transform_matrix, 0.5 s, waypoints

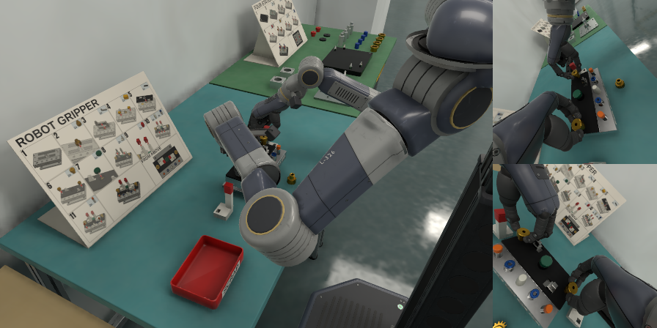R 472 -82 104, 0 -1 -100, 96 26 0, 17, tips 15 32 124, 24 64 126, 6 63 125, -10 43 56, -22 42 51. L 472 80 103, 0 1 -100, -33 94 1, 17, tips 14 -31 124, 24 -63 125, 6 -64 125, -10 -42 56, -22 -42 51. Base. Camera 125 748 701, 35 -71 -62, -90 -44 1
right matrix: -0.265 0.964 -0.002 0.472 0.964 0.265 -0.005 -0.082 -0.004 -0.003 -1.000 0.104; gripper: 0.017; thumb: 0.015 0.032 0.124; index: 0.024 0.064 0.126; middle: 0.006 0.063 0.125; ring: -0.010 0.043 0.056; little: -0.022 0.042 0.051
left matrix: -0.943 -0.332 -0.003 0.472 -0.332 0.943 0.006 0.080 0.000 0.007 -1.000 0.103; gripper: 0.017; thumb: 0.014 -0.031 0.124; index: 0.024 -0.063 0.125; middle: 0.006 -0.064 0.125; ring: -0.010 -0.042 0.056; little: -0.022 -0.042 0.051
base: 0.000 0.000 0.000

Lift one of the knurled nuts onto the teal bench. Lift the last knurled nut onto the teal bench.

right matrix: -0.944 0.331 -0.001 0.472 0.331 0.944 -0.007 -0.082 -0.001 -0.007 -1.000 0.104; gripper: 0.001; thumb: 0.016 0.045 0.120; index: 0.022 0.055 0.123; middle: 0.006 0.059 0.123; ring: -0.011 0.043 0.056; little: -0.021 0.041 0.051
left matrix: -0.269 -0.963 -0.004 0.472 -0.963 0.269 0.004 0.079 -0.003 0.005 -1.000 0.104; gripper: 0.002; thumb: 0.016 -0.045 0.120; index: 0.023 -0.057 0.123; middle: 0.006 -0.057 0.123; ring: -0.010 -0.043 0.056; little: -0.021 -0.041 0.051
